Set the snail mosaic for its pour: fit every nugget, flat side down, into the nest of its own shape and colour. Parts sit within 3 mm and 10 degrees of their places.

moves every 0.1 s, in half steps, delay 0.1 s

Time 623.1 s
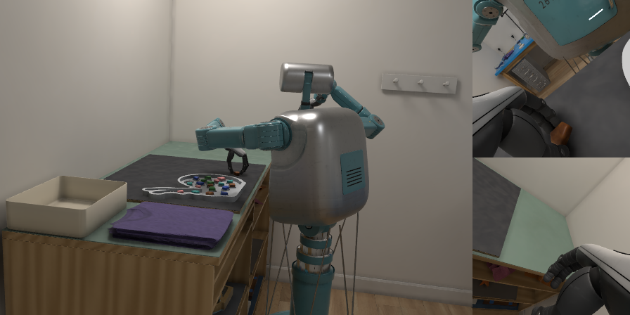C513 R594588853500600500425500566038t515520624i524573625m507573625e668583821 L510638794500600500400500507026t515474624i524433625m506433625e477590730

Lt500496499i499501499m500501499
L500498500
L500482500t501495499i500502500m500502499
L497466499500498500500e493476499
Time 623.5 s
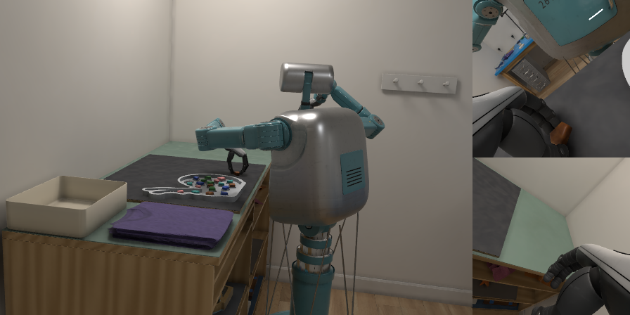C513 R594588853500600500425500566038t515520624i524573625m507573625e668583821 L510638793500600500400500507024t515473624i524433625m506434625e477591730

L488456490500488500500i500503500
L477452478500472500500t500496499
L459452460500450500500
L445458445500432500500
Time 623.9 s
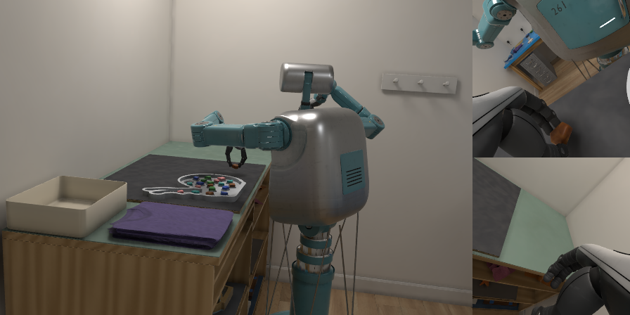C513 R594588854500600500425500566038t515520624i524573625m507573625e668583821 L506628790500600500400500492024t515473624i524434626m507434625e472586725

L437472438499424498500e435482374
L434484437499422498500
L436492436499420498500
L436494436499420498500
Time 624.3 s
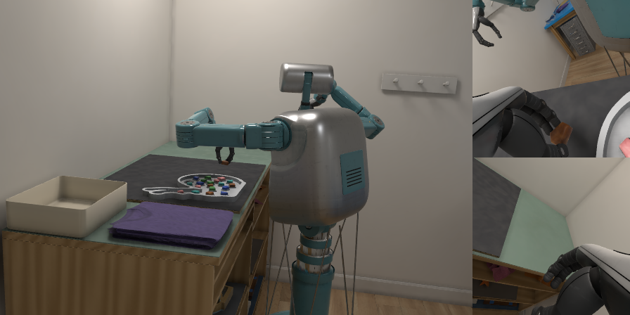C513 R594588853500600500425500566038t515520624i524573625m507573625e668583821 L493623777500600500421500439023t515473624i524434626m507434625e459582699

L436498436499420498500
L436500436500420500500
L436502436500420500500e509482394
L436504436499422498500
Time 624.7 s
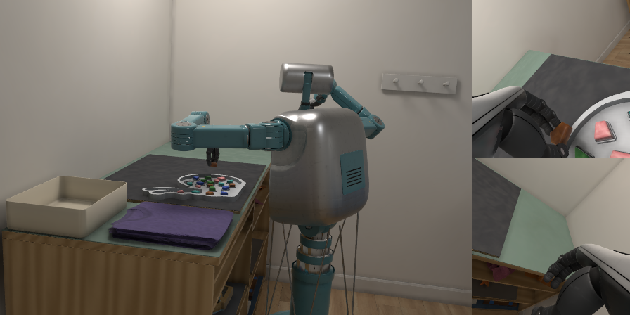C513 R594588853500600500425500566038t515520624i524573625m507573625e668583821 L479622762500600500469500405023t515473624i524434626m507434625e457580672

L437506438499422498500
L437510438500420500500
L439512437498420501500
L443512442500426500500
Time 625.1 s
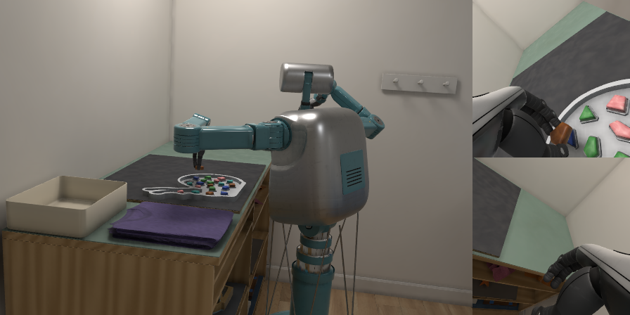C513 R594588853500600500425500566038t515520624i524573625m507573625e668583821 L466624748500600501528500404023t515473624i524434626m507434625e461578654

L456508458500444500500
L470506473500464500500
L485504488498482501500
L495502496
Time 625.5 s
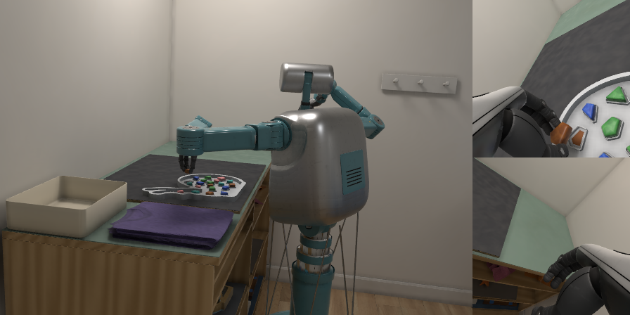C513 R594588853500600500425500566038t515520624i524573625m507573625e668583821 L457626740500600501561501421023t515473624i524434626m507434625e465579647

hold
hold
L505520509500498500500
L509540518499496498500
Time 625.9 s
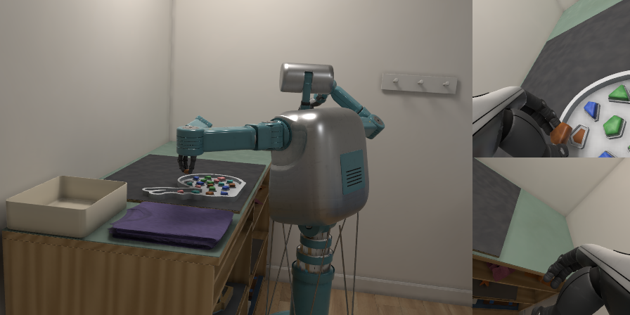C513 R594588853500600500425500566038t515520624i524573625m507573625e668583821 L457626740500600500562500421023t515473624i524434626m507434625e465579647

L506542517
L503532510500498500500e496508509
L501522502e499504503
L500516500
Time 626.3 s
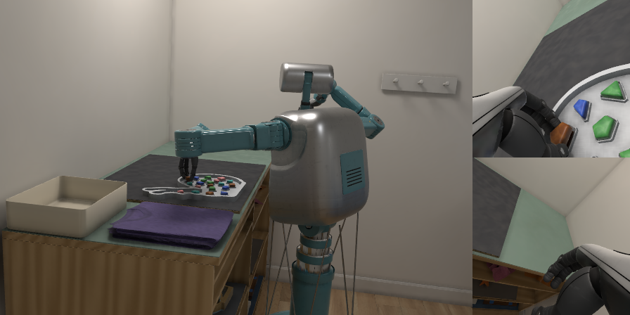C513 R594588853500600500425500566038t515520624i524573625m507573625e668583821 L459634743501600500563499423023t515473624i524434626m507434625e463582651

L500514500
L500510500
hold
hold
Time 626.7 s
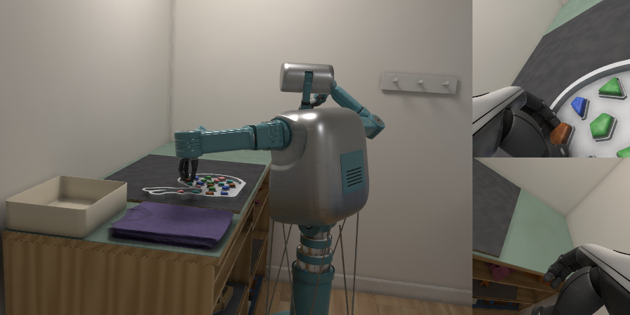C513 R594588853500600500425500566038t515520624i524573625m507573625e668583821 L458636743500600500563500423023t515473624i524434625m506435625e463582651

L500506500
hold
Lt500497500
Lt500499500i500501500m500500501
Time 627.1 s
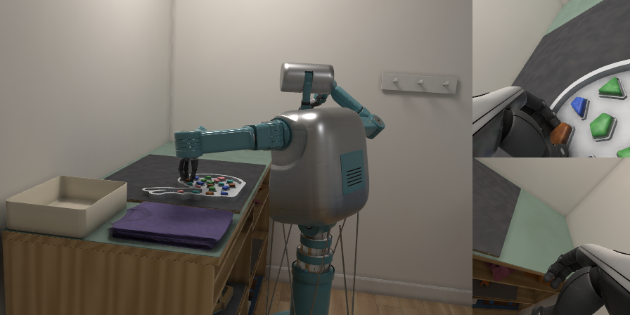C513 R594588853500600500425500566038t515520624i524573625m507573625e668583821 L458636743500600500563500423023t515473624i524434625m506435624e463582651

Lt500501500i500499500m500499500
Li500498500m500498500
Lt500501500i500497500m500497500
Lt500502500i500497500m500496501
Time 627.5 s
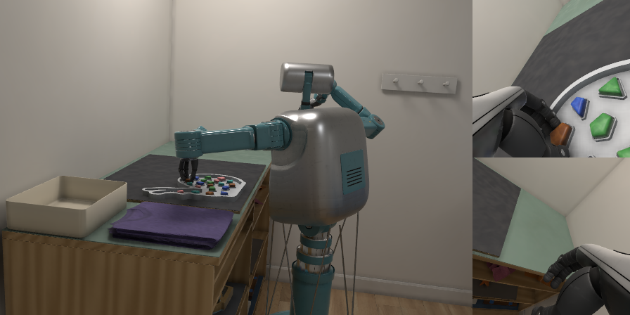C513 R594588853500600500425500566038t515520624i524573625m507573625e668583821 L458637743500600500563500423026t515475624i524433625m506435624e463582651

Lt500503500i500497500m500494501
Lm500494501
Lt500501500m500493501
Li500499500m500493501
L498500501t500501500i500498500m501491502
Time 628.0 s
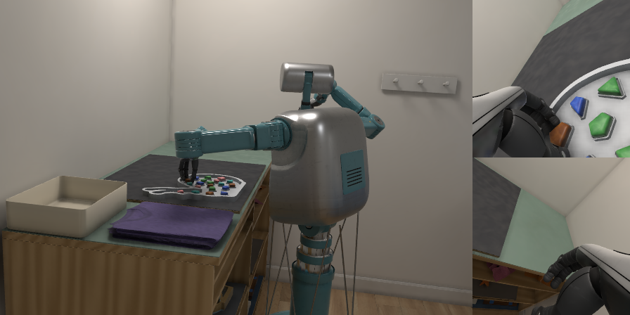C513 R594588853500600500425500566038t515520624i524573625m507573625e668583821 L459637743500600500563500423031t515477624i524430625m506434624e463582651

L498480501t500502500i500497500m501488502
L496456502499502498500m501489502
L492436511499512498500t500507500i500493500m500491500
L483426524500524500500t500512500i500489500m499492500
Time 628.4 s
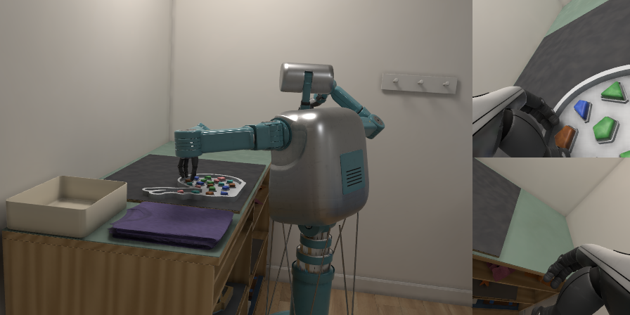C513 R594588853500600500425500566038t515520624i524573625m507573625e668583821 L458632743501600500563500422039t515479624i524427626m507423625e463581651

L470414547500544500500e489466531
L457406565500560500500m500497500
L453414571500568500500
L456434568500566500500
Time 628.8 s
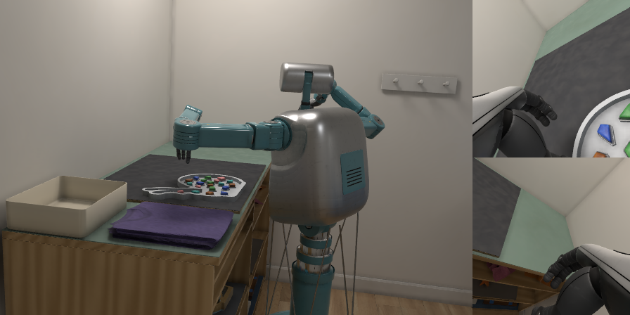C513 R594588853500600500425500566038t515520624i524573625m507573625e668583821 L452614752501600499537499407059t515490624i524417626m506416625e460575657

L467456550501550502500
L479474533501532502500
L489488514500516500500
L496496505500506500500
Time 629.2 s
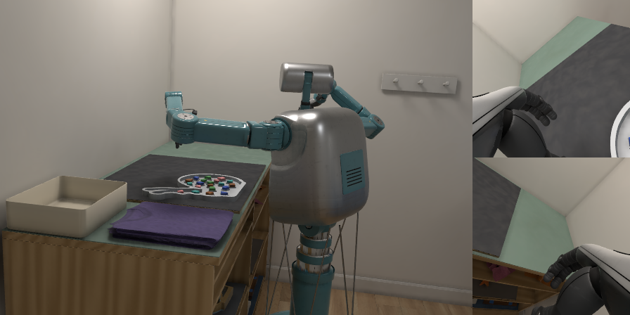C513 R594588853500600500425500566038t515520624i524573625m507573625e668583821 L444603763501600499500499400060t515490624i524416626m507415625e457572672

hold
hold
hold
hold
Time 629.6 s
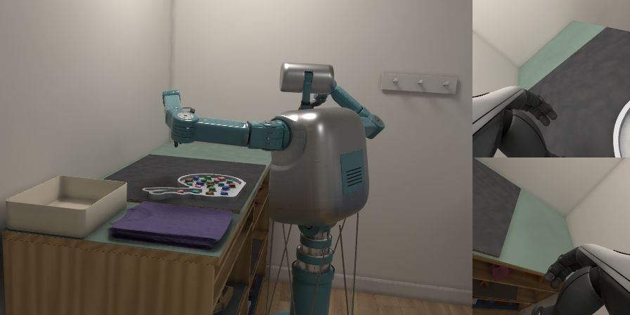C513 R594588853500600500425500566038t515520624i524573625m507573625e668583821 L444603764501600499497499400060t515490624i524416626m507415625e457572673

hold
hold
hold
hold
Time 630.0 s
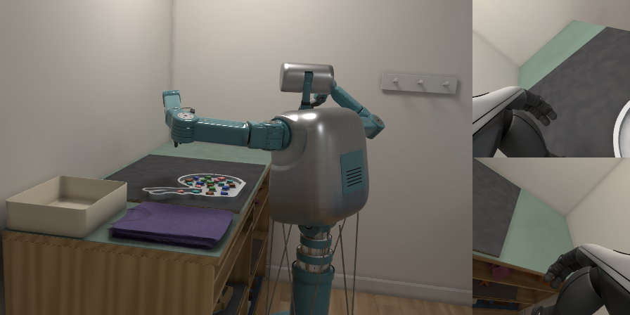C513 R594588853500600500425500566038t515520624i524573625m507573625e668583821 L444603764501600499497499400060t515490624i524416626m507415625e457572673

hold
hold
hold
hold
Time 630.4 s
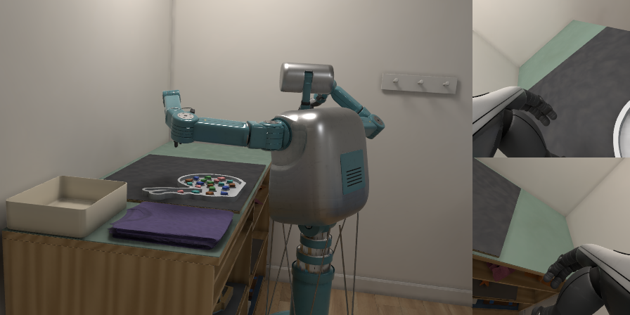C513 R594588853500600500425500566038t515520624i524573625m507573625e668583821 L444603764501600499497499400060t515490624i524416626m507415625e457572673

done
